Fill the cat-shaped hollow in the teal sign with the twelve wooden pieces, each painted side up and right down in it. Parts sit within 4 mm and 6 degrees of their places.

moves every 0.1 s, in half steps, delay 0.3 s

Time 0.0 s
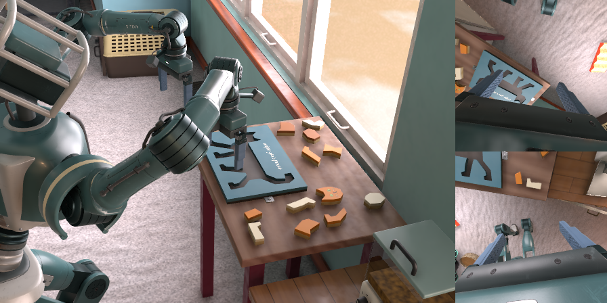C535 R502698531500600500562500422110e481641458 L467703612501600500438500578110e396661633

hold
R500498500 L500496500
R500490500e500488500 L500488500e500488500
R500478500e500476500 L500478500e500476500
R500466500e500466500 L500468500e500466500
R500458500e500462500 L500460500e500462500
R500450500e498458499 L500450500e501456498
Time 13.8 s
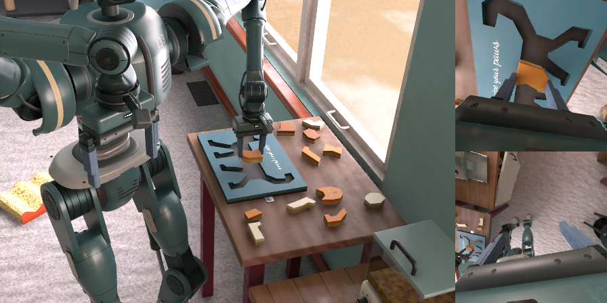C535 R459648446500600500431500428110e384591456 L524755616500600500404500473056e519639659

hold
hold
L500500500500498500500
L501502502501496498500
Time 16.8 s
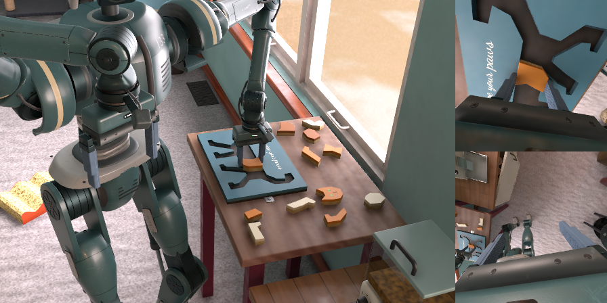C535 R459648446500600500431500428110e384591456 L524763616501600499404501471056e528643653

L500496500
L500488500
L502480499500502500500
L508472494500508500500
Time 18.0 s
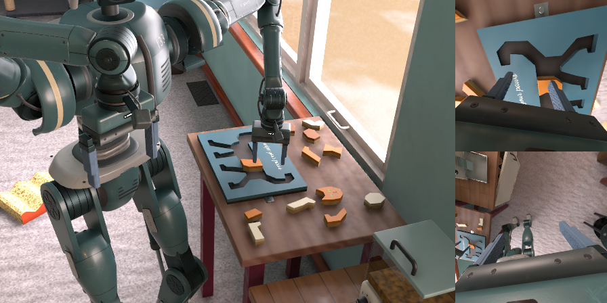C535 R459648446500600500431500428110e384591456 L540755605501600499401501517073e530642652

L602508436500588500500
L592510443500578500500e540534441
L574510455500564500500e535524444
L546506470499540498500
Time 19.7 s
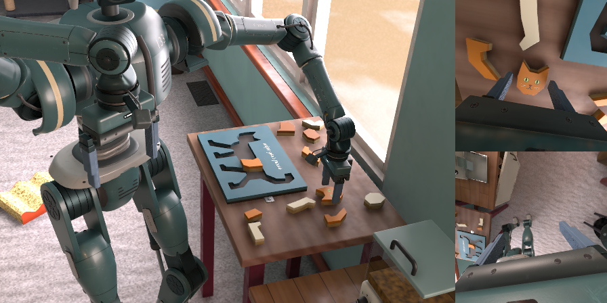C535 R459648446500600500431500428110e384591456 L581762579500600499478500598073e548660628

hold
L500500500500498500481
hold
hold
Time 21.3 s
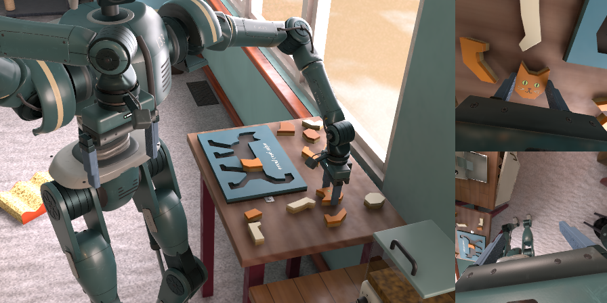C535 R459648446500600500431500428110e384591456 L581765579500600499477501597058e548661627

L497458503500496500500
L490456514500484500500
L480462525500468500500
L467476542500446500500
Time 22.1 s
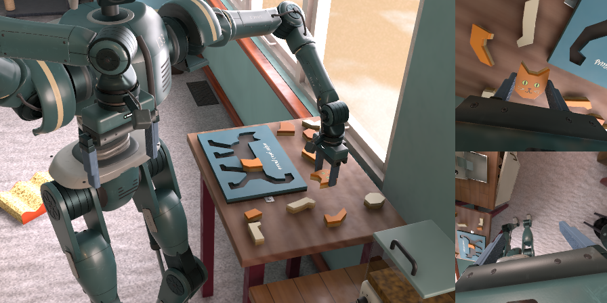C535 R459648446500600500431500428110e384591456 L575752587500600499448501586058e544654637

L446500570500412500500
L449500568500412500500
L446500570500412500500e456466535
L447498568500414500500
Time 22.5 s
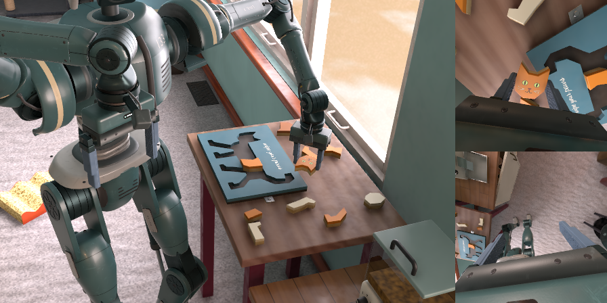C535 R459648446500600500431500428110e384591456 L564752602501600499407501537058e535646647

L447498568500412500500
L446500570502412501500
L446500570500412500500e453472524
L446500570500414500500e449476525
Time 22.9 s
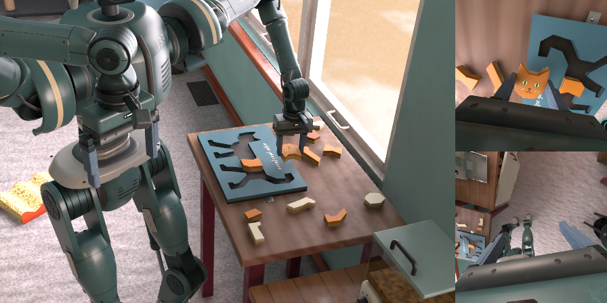C535 R459648446500600500431500428110e384591456 L552752617501600499404501472058e526639654

L447498568500414500500
L447498568500412500500
L447500566500414500500
L449500568500416500500
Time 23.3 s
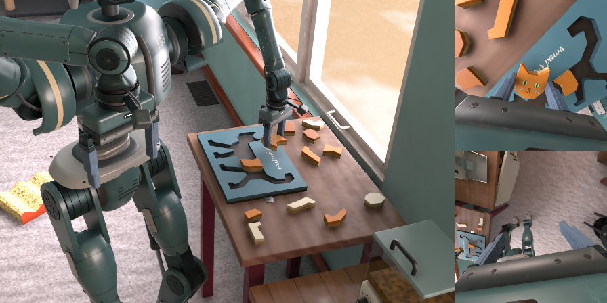C535 R459648446500600500431500428110e384591456 L541752632501600500441500419058e516633660

L452502563500422500500e450492515
L463506550500438500500e457500512
L473510534500456500500
L487512517502478501500
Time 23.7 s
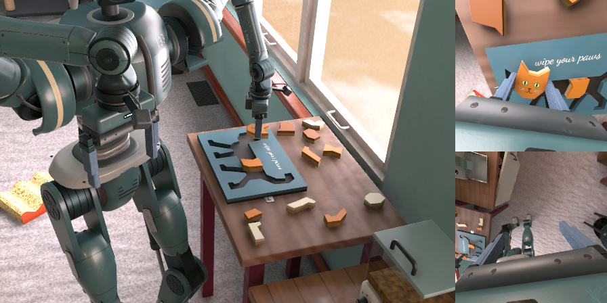C535 R459648446500600500431500428110e384591456 L530752647501600499502499400058e506629663

L496512507
L499510502499500502500
L500506500
L500502500500500500500
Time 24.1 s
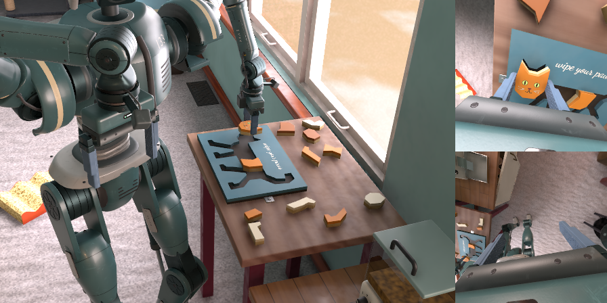C535 R459648446500600500431500428110e384591456 L525755654501600500530500404058e499629665

hold
hold
hold
hold
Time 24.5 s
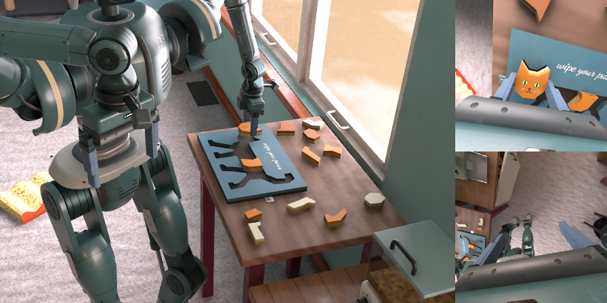C535 R459648446500600500431500428110e384591456 L525756654500600500530500404058e501631665

L498500499
L495504496501498498500
L493506494
L497508497
L500510500
L500510500
L500510500
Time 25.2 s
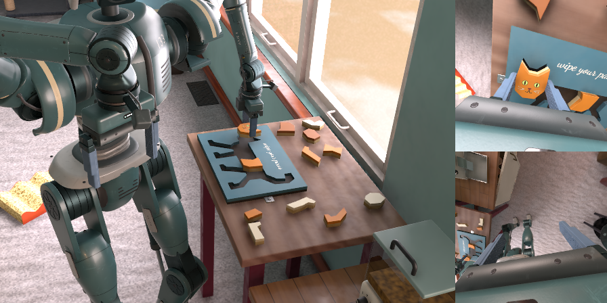C535 R459648446500600500431500428110e384591456 L524757653501600500531499405058e499632666

L500510500
L500510500
L501510498
L501508498
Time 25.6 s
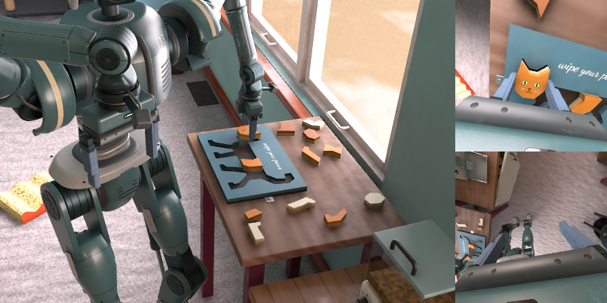C535 R459648446500600500431500428110e384591456 L524759653501600500531499405058e500633666

L500508500
L500510500
L500510500
L500508500
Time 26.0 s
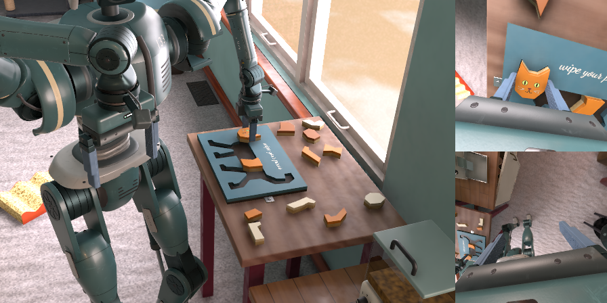C535 R459648446500600500431500428110e384591456 L524761653501600500530499405058e501635666

hold
L500500500500500500500
hold
hold
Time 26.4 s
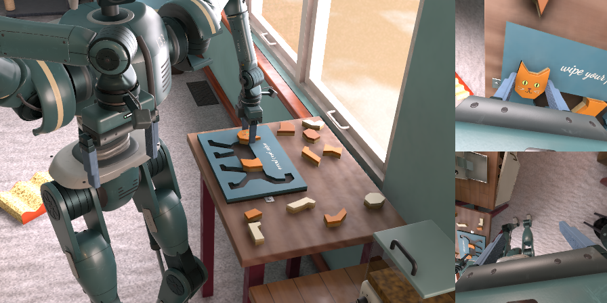C535 R459648446500600500431500428110e384591456 L524763653501600499531499405058e502637666

hold
hold
hold
L500500500500500500510
L499500502500500500507
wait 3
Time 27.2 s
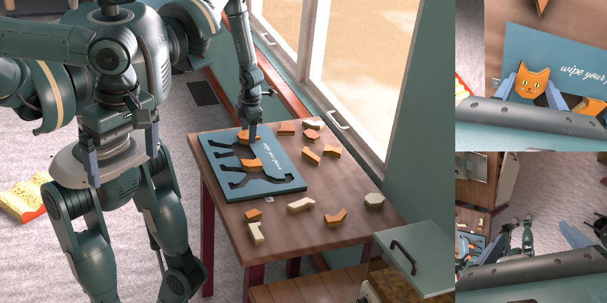C535 R459648446500600500431500428110e384591456 L524763653501600499531499405058e502637666

hold
hold
L500494500
L502484499
L506474502500502500500
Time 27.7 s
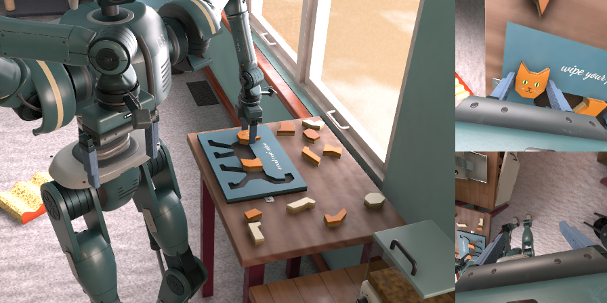C535 R459648446500600500431500428110e384591456 L524763653501600499531499405065e502637666

L513468506500508500473
L534474518500520500500
L559484532500536500500e537486486
L580494540500548500500e520512495
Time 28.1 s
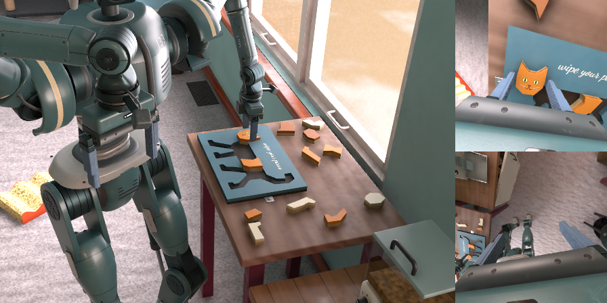C535 R459648446500600500431500428110e384591456 L525759653501600499529499404065e501634666

L589498545500554500500e503532505
L593500546500556500500e500542506
L598500549500560500500e516552501
L599504552502562501500e529556494
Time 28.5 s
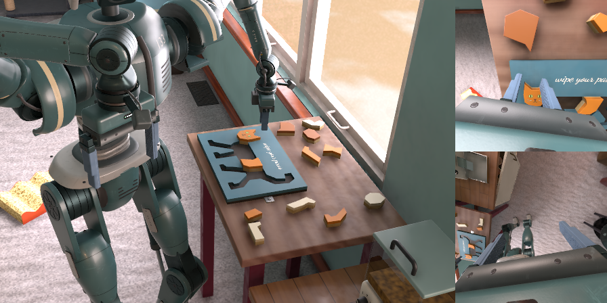C535 R459648446500600500431500428110e384591456 L539756660501600499501499400038e507631663

L599508552502562501500
L583508543501552498500
L554502528501534498500
L537502523502524501500e558498467
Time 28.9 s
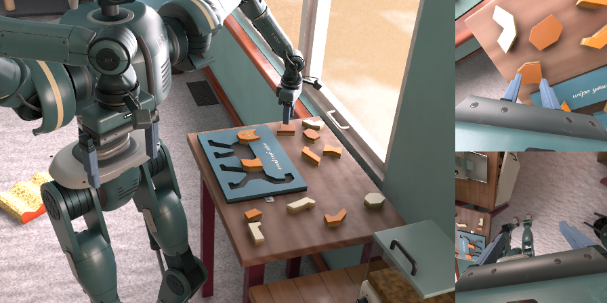C535 R459648446500600500431500428110e384591456 L560756671501600499457499410038e510642664

L533500522502520501500e585482450
L532504518502520499500e581494444
L526508512501516498500e557508456
L519508508501510498500
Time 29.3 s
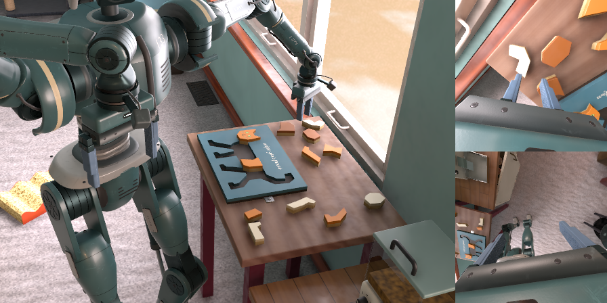C535 R458648446500600500431500428110e384591456 L572757677501600499436499423038e521649658

L508504502500504500500
hold
hold
hold
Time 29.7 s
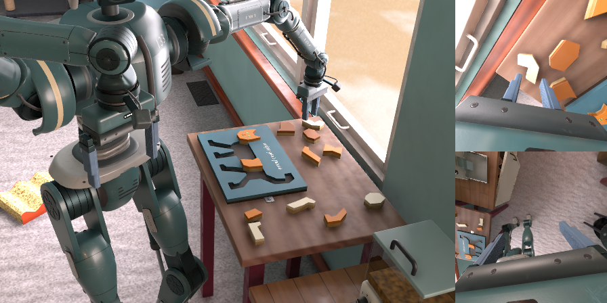C535 R459648446500600500431500428110e384591456 L577758679501600499429500430038e534649648

hold
L500510500
L499522502
L501528502
L500526500
L498522499
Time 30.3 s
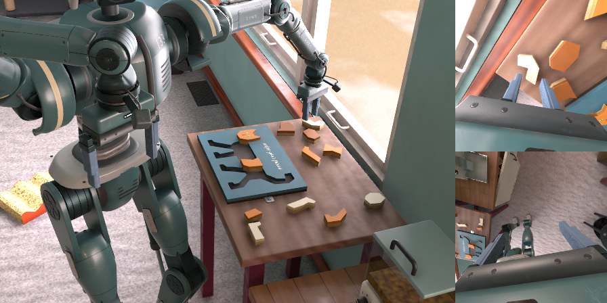C535 R459648446500600500431500428110e384591456 L577759679501600499429500430038e535650647

L498516499
L500508500
hold
hold
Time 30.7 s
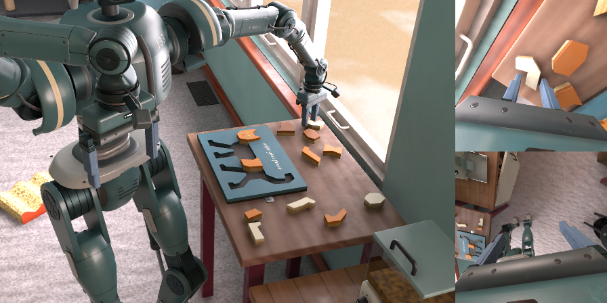C535 R459648446500600500431500428110e384591456 L577764680501600499429500430038e539656642

L501500498500500500481
hold
hold
hold
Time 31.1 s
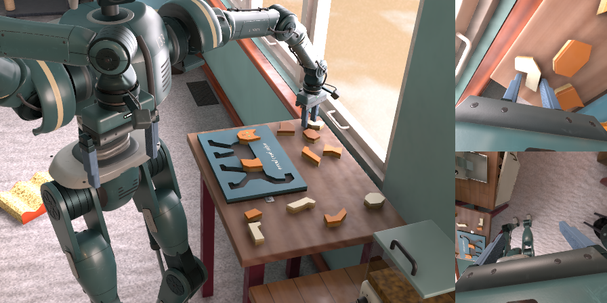C535 R459648446500600500431500428110e384591456 L577765680501600499429500430038e539658641

hold
hold
L499490502500500500495
L499476502
L500462500500498500500
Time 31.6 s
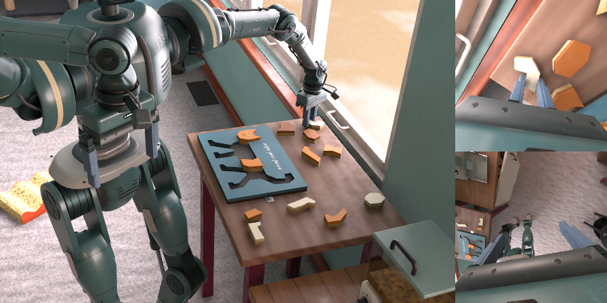C535 R459648446500600500431500428110e384591456 L577765679501600499429500430023e539657641

L495456494500496500500
Re502500501 L490456478500492500500e451446548
L483460458500486500500
L476468426500478500500
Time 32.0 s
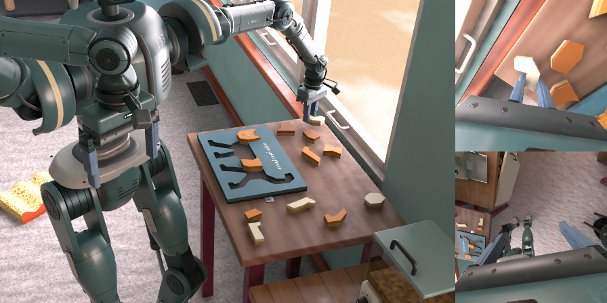C535 R459648446500600500431500428110e384591456 L577760679501600499429500429023e537652645

L473482398499472498500
L467496386498466499500
L463502383499464502500
L461502382499464502500
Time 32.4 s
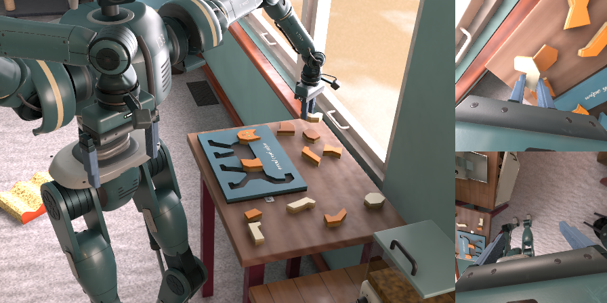C535 R459648446500600500431500428110e384591456 L572752667502600500439501421023e527640654

L461502382498462499500e506488493
L461500382498462499500
L461500382498462499500
L461502384499462502500
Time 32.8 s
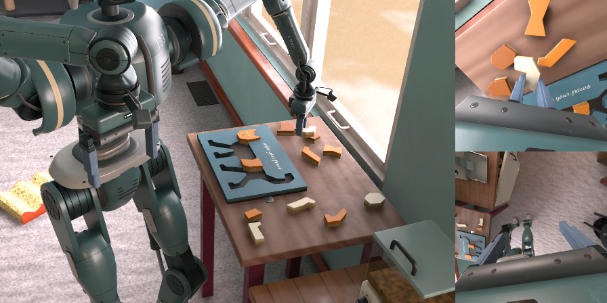C535 R459648446500600500431500428110e384591456 L564752642501600500461500408023e527632653

L463502385499462502500
L463504385500462500500
L466504394500466500500
L474508417500474500500
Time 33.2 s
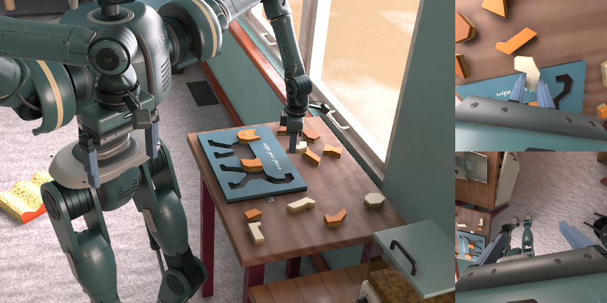C535 R459648446500600500431500428110e384591456 L555752617501600499488500401023e529634651

L481510444500480500500
L490512470
L496512491
L498512499
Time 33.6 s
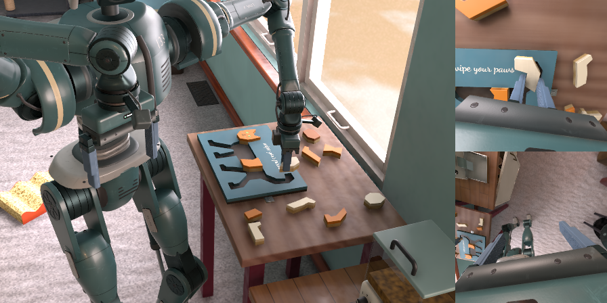C535 R459648446500600500431500428110e384591456 L548753596501600500510500401023e534643648

L498508499
L500504500500498500500
hold
hold
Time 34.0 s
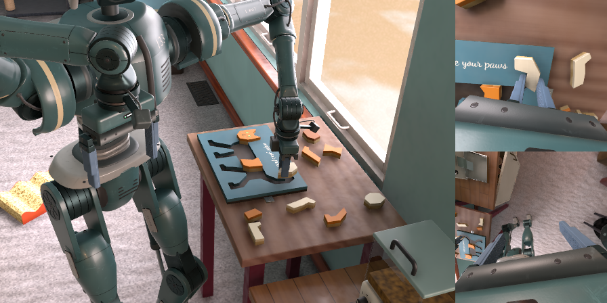C535 R459648446500600500431500428110e384591456 L547755594501600500513500401023e536647646

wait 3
L498500501
L494502500
L494504498499500502500
L496504499
L498506499
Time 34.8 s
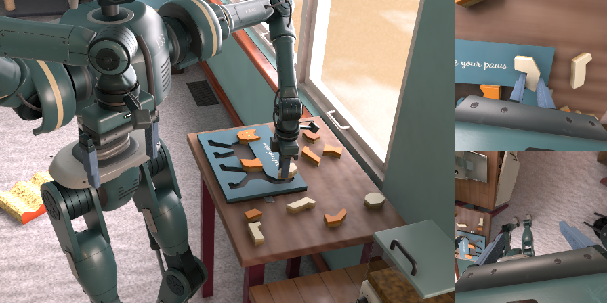C535 R459648446500600500431500428110e384591456 L547756594501600500514500401023e536647646

L498508499
L500510500
L500510500
L500510500
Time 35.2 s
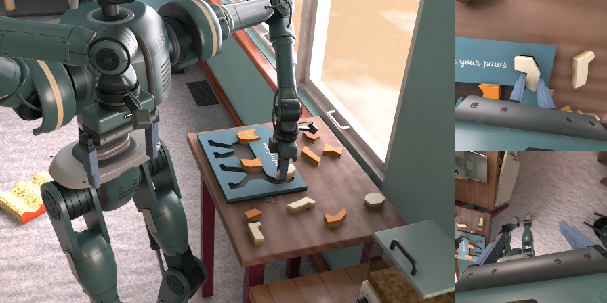C535 R459648446500600500431500428110e384591456 L546757594500600500514500401023e537648646

L500510500
L500510500
L499510502
L499508502
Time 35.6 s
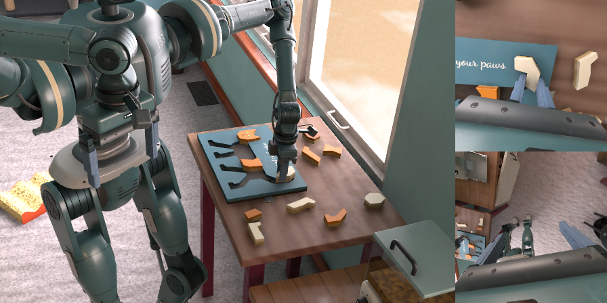C535 R459648446500600500431500428110e384591456 L546759594500600499514499401023e537650645

L500508500
L500510500
L500508500
hold
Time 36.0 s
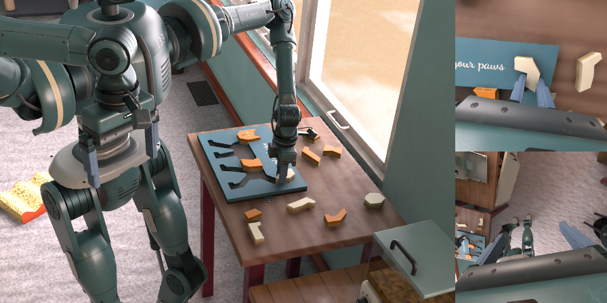C535 R459648446500600500431500428110e384591456 L546761594500600499514499401023e538651645

hold
L500502500500500500510
L500502500500500500507
hold
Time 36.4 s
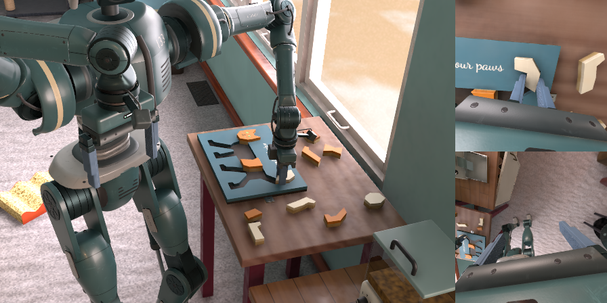C535 R459648446500600500431500428110e384591456 L546762594500600499514499401023e538652644

hold
L502498499
L502488499
L504478499500498500500
L509470496500492500500
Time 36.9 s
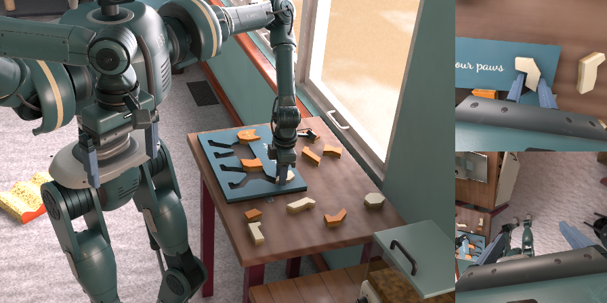C535 R459648446500600500431500428110e384591456 L546762594500600499514499401030e538652644

L528470491500476500540
L554480485500454500540
L580490477500434500540
L598498472502422501500
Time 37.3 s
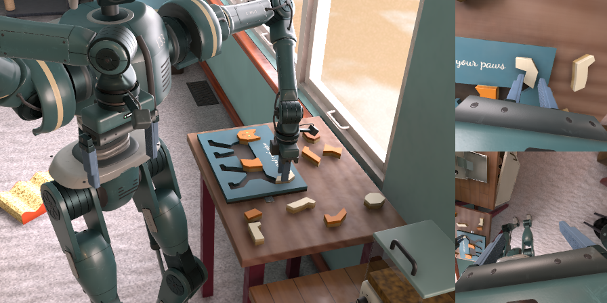C535 R459648446500600500431500428110e384591456 L548757593500600499519499402030e537649645

L606500471502414501500
L606500471501412498500
L606500471501412498500
L606502471501412498500e528542446
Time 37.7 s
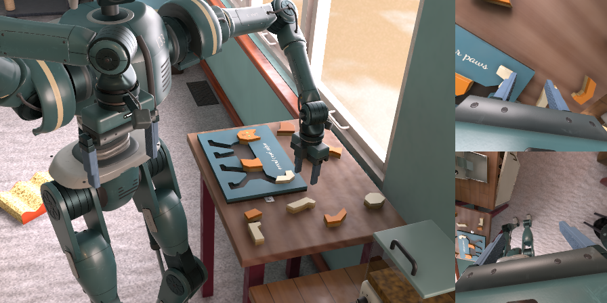C535 R459648446500600500431500428110e384591456 L566755588500600500565500424062e539653642

L607504469501410498500e532542434
L606506471501412498500
L599510475502418499500
L590512476502426499500
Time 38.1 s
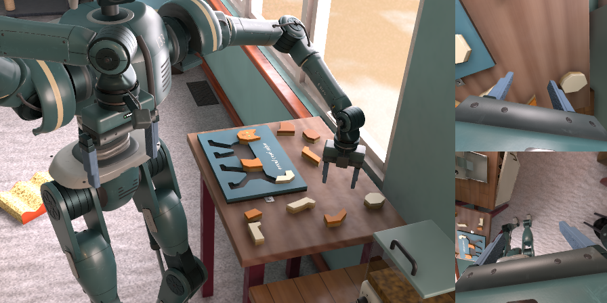C535 R459648446500600500431500428110e384591456 L589755581500600499598500482071e545662632

L568510482501446498500
L538506492501470498500
L519504499501486498500
hold
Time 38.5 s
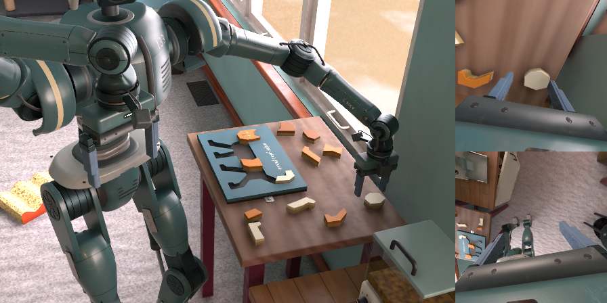C535 R459648446500600500431500428110e384591457 L609757575499600499592501540071e551672614

hold
hold
hold
hold
L497510497
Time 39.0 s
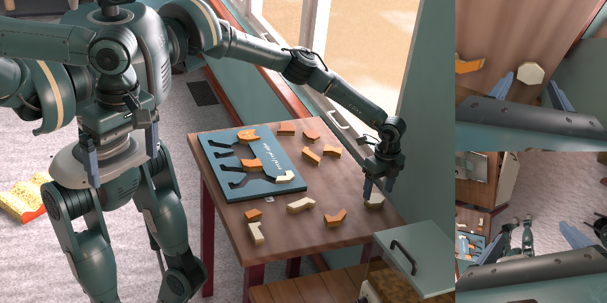C535 R459648446500600500431500428110e384591457 L613758575500600499587501549071e552674607

L495522496502500499500
L495526496
L498524499
L500518500
L500512500
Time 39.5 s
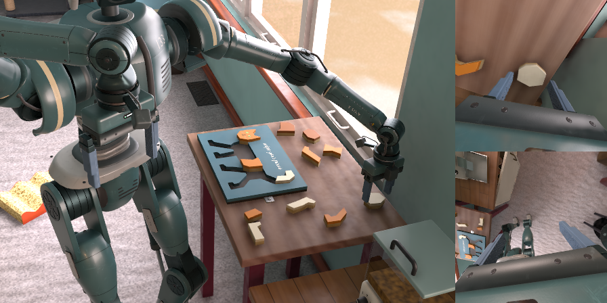C535 R459648446500600500431500428110e384591457 L612760574500600500587500549071e551675606

hold
hold
L500500500500500500481
hold
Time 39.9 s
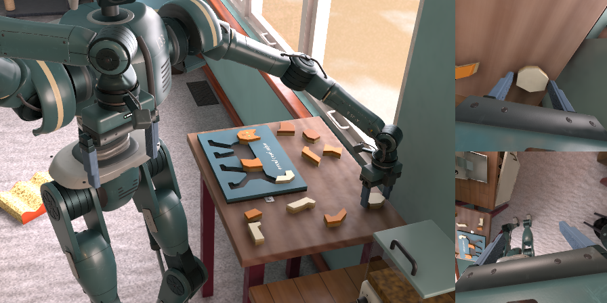C535 R459648446500600500431500428110e384591457 L612764574500600500587500549071e551677603

hold
hold
hold
L500500500500500500495
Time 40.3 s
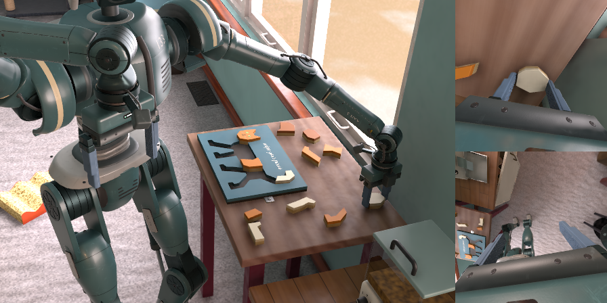C535 R459648446500600500431500428110e384591457 L612764574500600500587500549057e551677603

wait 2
L500492500
L500480500
L500466500
L495458503
L480458511
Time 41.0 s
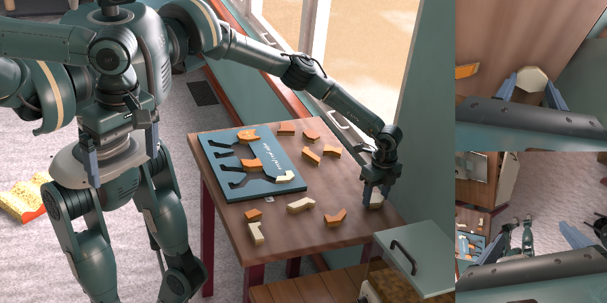C535 R459648446500600500431500428110e384591457 L612763574500600500587500549056e551677604

L464464525500502500500
L437476544499504502500
L416488559498506501500
L404496566498506501500
